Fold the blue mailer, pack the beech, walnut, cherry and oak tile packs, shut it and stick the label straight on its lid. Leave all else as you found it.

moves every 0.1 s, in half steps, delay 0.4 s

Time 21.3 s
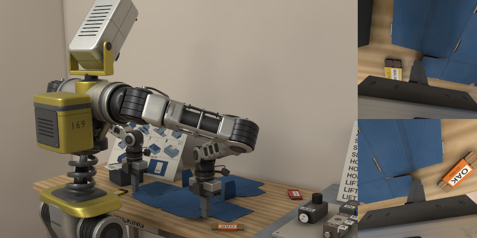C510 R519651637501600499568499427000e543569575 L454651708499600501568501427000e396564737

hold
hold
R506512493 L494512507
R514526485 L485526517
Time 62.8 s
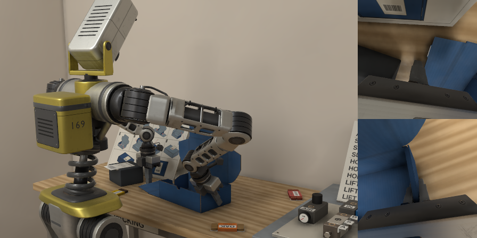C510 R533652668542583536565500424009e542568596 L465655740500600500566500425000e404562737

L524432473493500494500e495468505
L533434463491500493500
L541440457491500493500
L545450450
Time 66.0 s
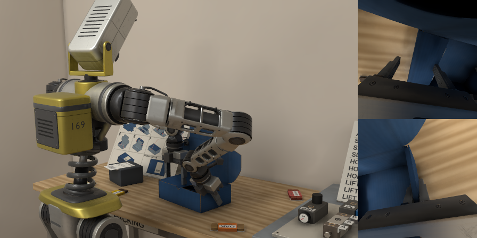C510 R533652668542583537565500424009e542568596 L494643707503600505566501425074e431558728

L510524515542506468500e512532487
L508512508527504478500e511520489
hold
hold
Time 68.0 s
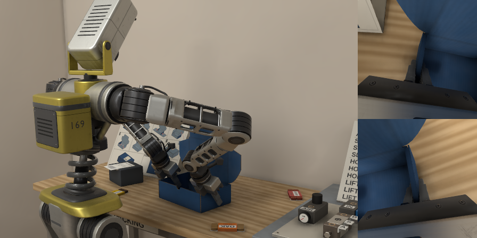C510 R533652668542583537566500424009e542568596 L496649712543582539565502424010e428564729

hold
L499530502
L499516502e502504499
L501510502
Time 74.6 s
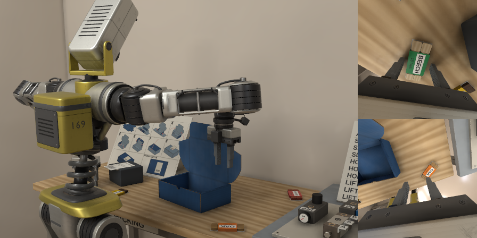C510 R536608636500600500565500424044e543542565 L400656736500600500598500480067e348552722

L500500500500500500460
L500500500500500500490
L500500500500500500490
L500500500500500500490
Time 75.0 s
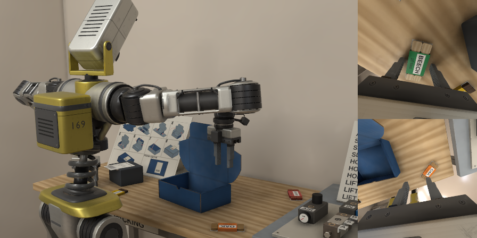C510 R536608635500600500565500424044e543542565 L400655736500600500598500480046e348552722

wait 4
L500462500500500500507
L502426499
L507416496e463492467
L519424491500504500500e482492483
L545444479499508502500e506498508
L569462467499512502500
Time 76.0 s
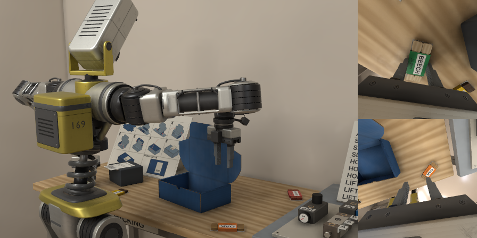C510 R536608636500600500565500424044e543542565 L400650736500600500598500481045e343552717

L588470460500514500500
L595474456498514499500
L596478454498516499500
L595482456500516500500
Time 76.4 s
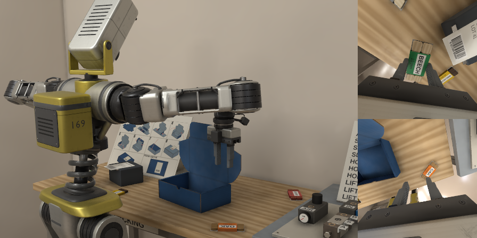C510 R535608635500600500565500424044e543542565 L407636733500600500597500477045e344551718

L597486456501516498500
L598488454501516498500
L598490454498516499500
L597494456498516499500
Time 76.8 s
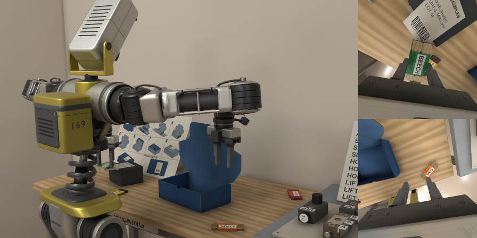C510 R536608636500600500565500424044e543542565 L427630723500600500594500466045e362550731

L597498456500516500500
L596500454501514498500
L598502454501516498500
L598504454501516498500e611506483
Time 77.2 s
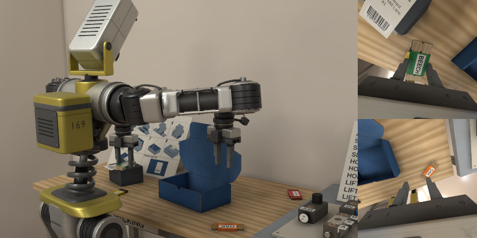C510 R536608635500600500565500424044e543542565 L448628713499600500589500455045e387551738

L598504454500516500500e606504476
L597506456500516500500e600508468
L597506456499516498500e594514460
L597506456499516498500e589510454
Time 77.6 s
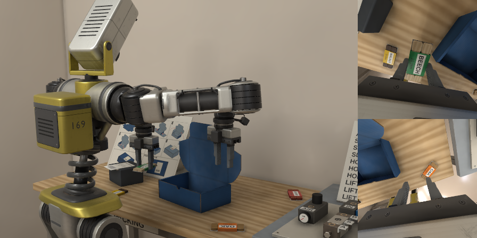C510 R536608635500600500565500424044e543541565 L469628703500600500583500444045e412553736

L597508456501516498500
L597510456501516498500
L593510457501514498500
L583514463501514498500
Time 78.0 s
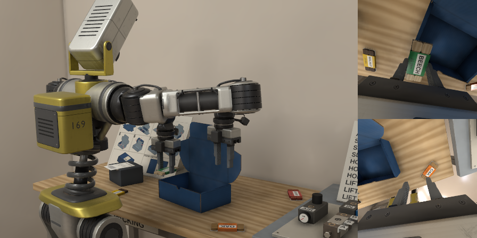C510 R536608636500600500565500424044e543542565 L491629693500600500576500435045e434555727

L556532478
L529554493501504498500
L512566503e511532476
L505570505
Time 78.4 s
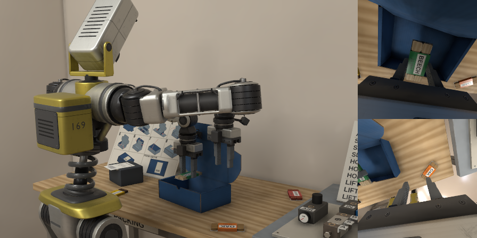C510 R536608635500600500565500424044e543542565 L511632683500600500568500427045e450560713

L505570505
L503566505500500500500
L503538505
R500500500
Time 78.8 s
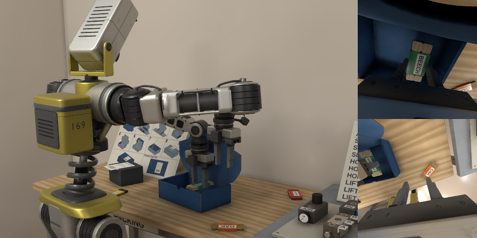C510 R536608636500600500565500424044e543541565 L517643681500600500566500425045e454567706

L500500500
hold
L500500500500500500517
hold
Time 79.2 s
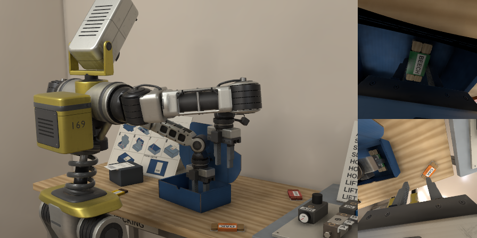C510 R536608636500600500565500424044e543542565 L518654682500600500566500425045e454572703

hold
hold
hold
hold
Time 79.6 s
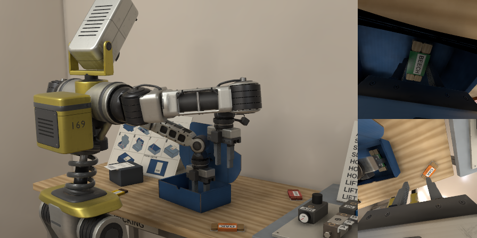C510 R536608636500600500565500424044e543542565 L518654682500600500566500425062e454572703

L499464498
L495428496
L493414496e493448531
L488420497e492448529
L470436504499498502500e479458538
L446458514e461470549
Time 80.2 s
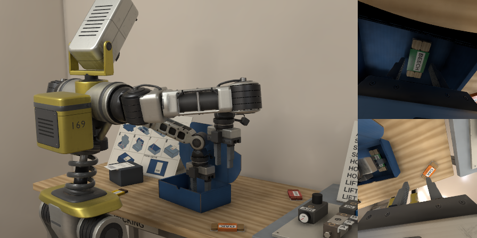C510 R536608635500600500565500424044e543542565 L517647682500600500566500424062e453568706

L423482524500496500500e444482559
L407498530500494500500e430486564
L398504532499494502500
L400504532499496502500
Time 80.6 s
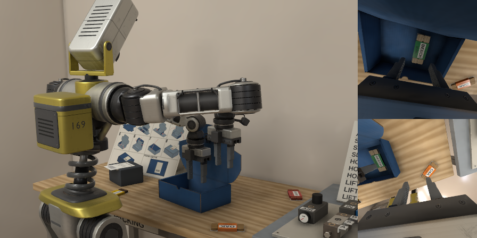C510 R536608635500600500565500424044e543542565 L511633683500600500566500425062e449559715

L400504532499496502500
L398506532500494500500
L398506532500494500500e407492535
L400508532499494502500e410488527
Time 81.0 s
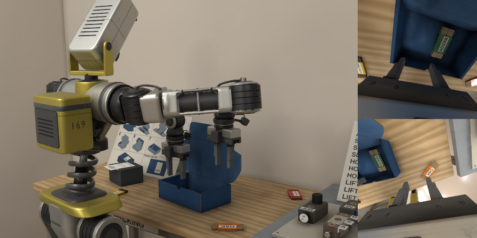C510 R536608635500600500565500424044e543542565 L490632690500600500569500428062e432557728

L400508532499494502500
L400508532
L400508532500496500500
L400510530499494502500
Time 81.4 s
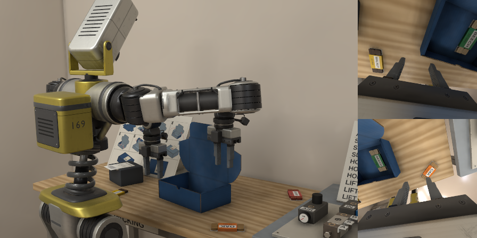C510 R536608636500600500565500424044e543542565 L468634697501600500572500431062e412555736

L400510530499494502500
L407508528502496501500
L441506517502496501500
L479502507499498502500
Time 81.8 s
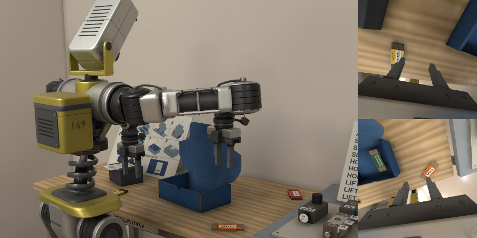C510 R536608636500600500565500424044e543542565 L446635704501600500575499434062e387554738

hold
hold
L498528499500500500504e513504504
L496556501
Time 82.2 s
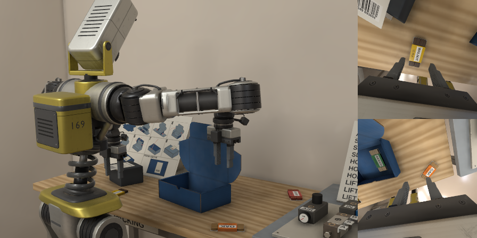C510 R535608635500600500565500424044e543542565 L433637708500600500576500436062e371554734

L496564501
L496560501
L498554501
L500544500
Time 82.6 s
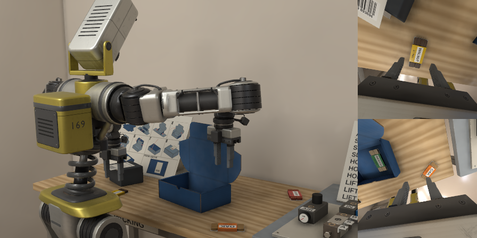C510 R536608635500600500565500424044e543542565 L432643708500600500576500436066e374555735

L500524500
L501508498
L500500500
hold
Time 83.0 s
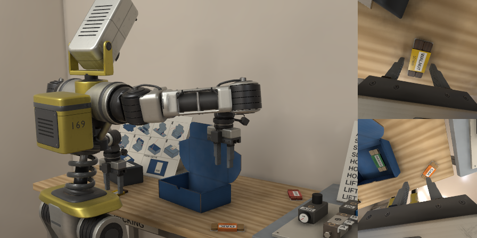C510 R536608636500600500565500424044e543542565 L432654709500600500576500436066e377560735

hold
hold
L500500500500500500460
L500500500500500500460
L500500500500500500460
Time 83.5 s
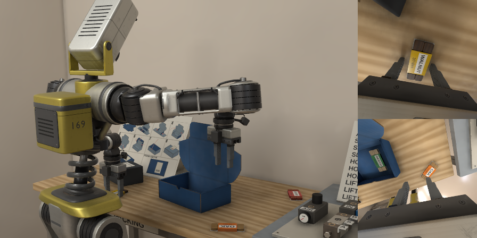C510 R536608636500600500565500424044e543542565 L432655708500600500576500436066e378561735

L500500500500500500490
L500500500500500500490
L500500500500500500490
hold
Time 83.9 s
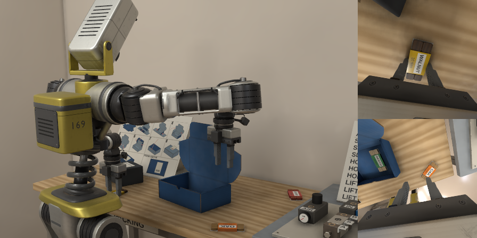C510 R536608635500600500565500424044e543542565 L432655708500600500576500436045e378561735

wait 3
L500466500500500500507
L500430500
L504420499e480462499
L514426495
L540440492499502502500
L564456487500504500500
L583470484502506501500
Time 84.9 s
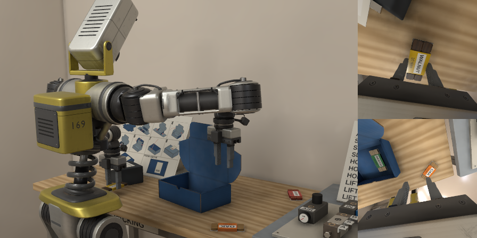C510 R535608635500600500565500424044e543542565 L432644708501600500577499436045e374555735

L594476483500506500500
L598480482500506500500
L598484482500506500500
L599490480501506498500e600494490
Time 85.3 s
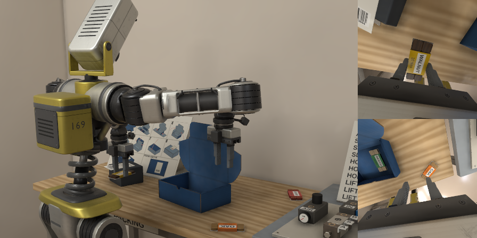C510 R536608635500600500565500424044e543542565 L445633706500600500575500433045e385552738

L599494480501506498500
L598496482501506498500
L597500479498506499500
L597504481498506499500
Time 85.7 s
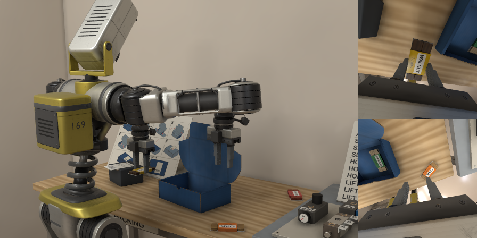C510 R536608636500600500565500424044e543542565 L466630701499600500572500430045e408552737

L598508482501506498500
L595512481501506498500
L586518482501504498500
L556538493501504498500e548520463
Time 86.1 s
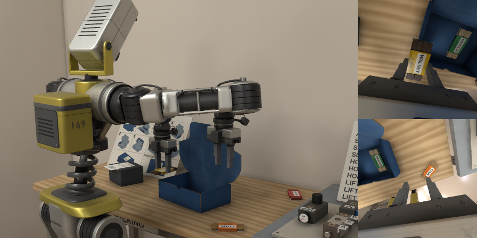C510 R536608636500600500565500424044e543542565 L487630697499600499568500427045e428554731

L527556501
L509566505
L505568505
L505568505
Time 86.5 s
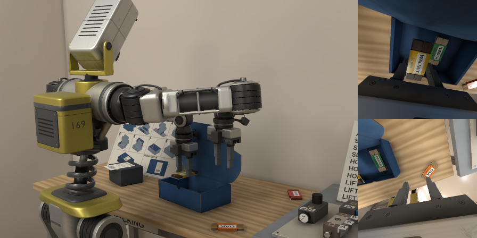C510 R536608635500600500565500424044e543542565 L505635693499600500566500425045e442558721

L505564505
L501540502
hold
hold
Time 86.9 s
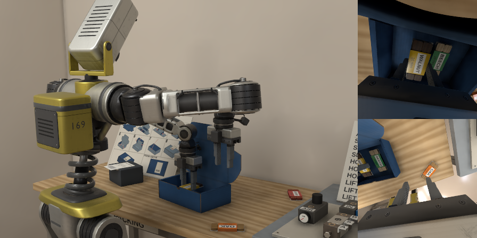C510 R536608635500600500565500424044e543542565 L507649694500600500566500424045e444567717

hold
L499500502500500500517
hold
L500500500
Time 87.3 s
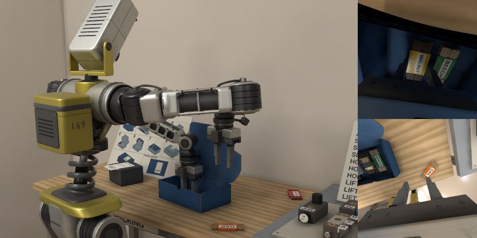C510 R536608635500600500565500424044e543542565 L507654694500600500565500424045e444570716

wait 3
R529498462502492499540 L499464498
R558494427505484495540 L495426495e494452521
R569494409507482496540 L495410495e494442523
R566494410507480496523 L488416499
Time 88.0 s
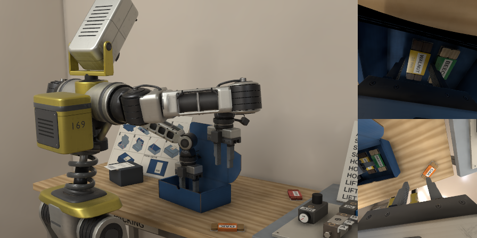C510 R536608635500600500565500424044e543542565 L507654694500600500565500424062e444570716

R568496413505480495500 L472426511
R568494413506480493500 L454434525
R566494412506480493500 L435444538
R562494420505482495500 L423450545
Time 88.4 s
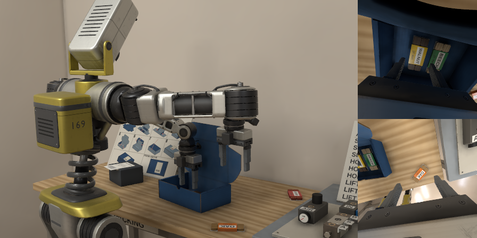C510 R547607620502600504573502432106e535545544 L506639693501600500565500424062e442560721

R539496451503490497500 L418454550e415462543
R513500483501496498500 L418454550
L417454552
L417454552
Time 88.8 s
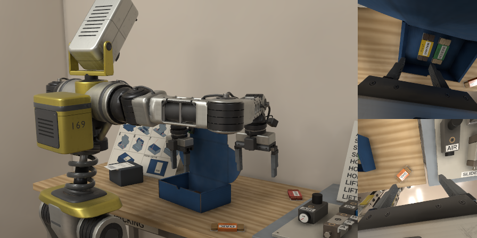C510 R561606601505599510583502444106e524549531 L495626700501600500565500424062e428552731

L418454550
L423458545
L451474528
hold
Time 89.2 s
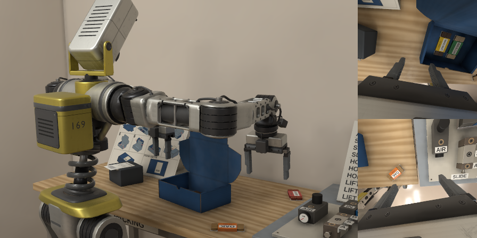C510 R565606597506599512585501447106e523550529 L477615711501600500566499424062e408545737

hold
hold
B500500501
B504500510
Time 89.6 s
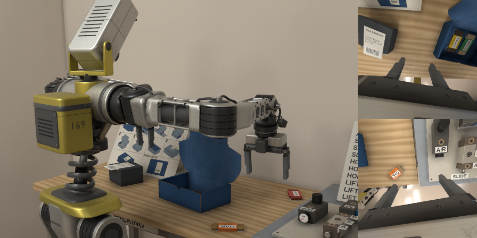C510 R564605597506599511585501447106e523550529 L464608719501600500565499424062e395543738

B511500527
L499502504 B518501544
R500500506 B523501556
L499502504500498500500 B525501560
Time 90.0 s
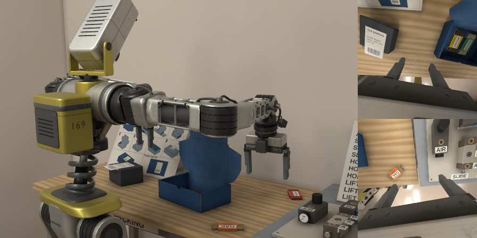C510 R565606597506599511585501447106e524550531 L464608719500600500566500425062e394543738

L500500500 B524501557
B519501546
R501500498 B512501530
B504500512
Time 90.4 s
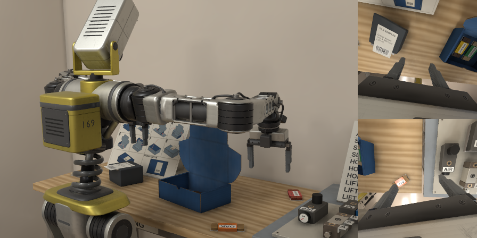C510 R571605624504599512591501459106e543550554 L454608729500600500576500435062e381543739

R500500494 L503498497500502500500
L502498499
hold
hold
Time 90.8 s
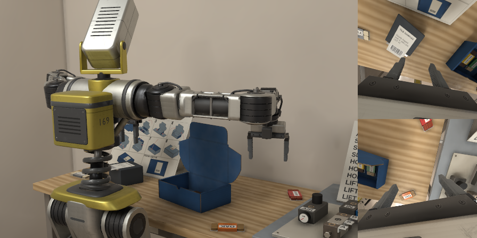C510 R574606647503599512596501471106e552550571 L445608738500600500584500445062e373543738

hold
hold
R522520533505506497481
R542540566510512494500
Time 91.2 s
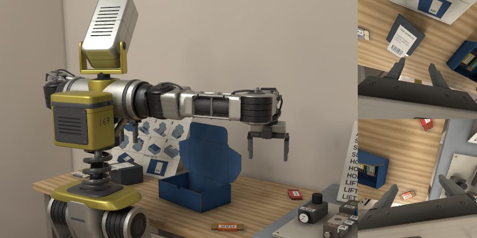C510 R574606645503599512596501470106e551550570 L445608737500600500583500444062e374543738

R551550577510514494500
R551548577512514495500
R551548577512514493500
R551548577512516493500
